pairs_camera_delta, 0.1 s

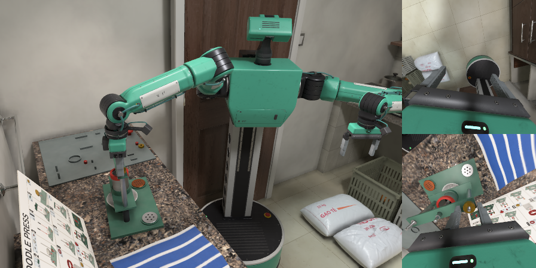R -257 109 992, -4 88 47, 20 47 -86, 40. L 619 73 1227, -3 88 48, -100 0 -8, 110. Base. Camera 814, 3 -88 -47

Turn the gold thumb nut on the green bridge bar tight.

R: position x=+0 y=+1 z=+0 rotation rx=-0.3 ry=+10.1 rz=+5.5 grip=-40 | L: position x=+0 y=+0 z=+0 rotation rx=-0.1 ry=+0.0 rz=+0.0 | base forward=+0 left=+0 turn_left=+0.0
